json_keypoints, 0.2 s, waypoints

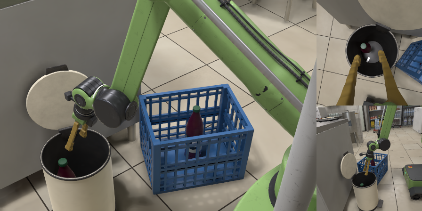R 745 261 428, 31 12 -94, 38 -93 1, 58. Camera -232 661 1457, 60 -46 -65, -60 -80 1
{"arm": {"points": [707.9, 247.1, 540.9, 730.6, 297.7, 427.5, 760.1, 225.2, 428.1]}}

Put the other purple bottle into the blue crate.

{"arm": {"points": [716.6, 277.5, 519.8, 739.5, 329.1, 406.9, 769.1, 256.6, 406.9]}}
